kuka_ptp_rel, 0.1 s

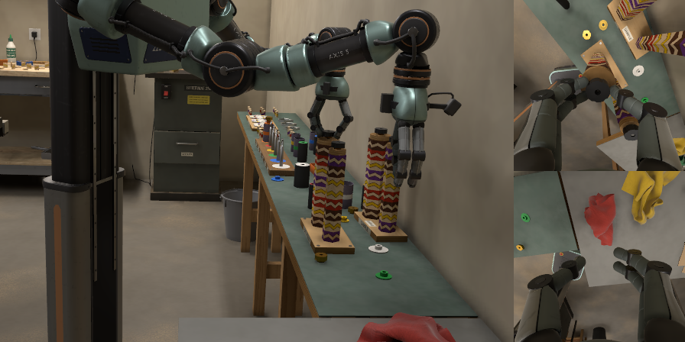R joints 62 -5 48 -2 -110 70, 675 -192 325, 0 0 -100, 40 -92 0, 40, tips 0 -29 145, 12 28 147, -12 28 147. L joints 0 54 124 59 -109 -160, 382 373 272, 1 0 -100, 99 -16 1, 29, tips 0 23 145, 12 -23 146, -12 -23 146. Torso joints 854. Base. Camera 867 -1318 594, -36 90 -24, 92 38 5

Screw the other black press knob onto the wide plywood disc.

R: PTP_REL {A1 -0.04, A2 0.01, A3 0.09, A4 0.00, A5 -0.04, A6 -0.01}
R: GRIP(40.6)
L: PTP_REL {A1 -0.07, A2 0.04, A3 0.09, A4 0.00, A5 0.01, A6 11.83}
L: GRIP(34.8)
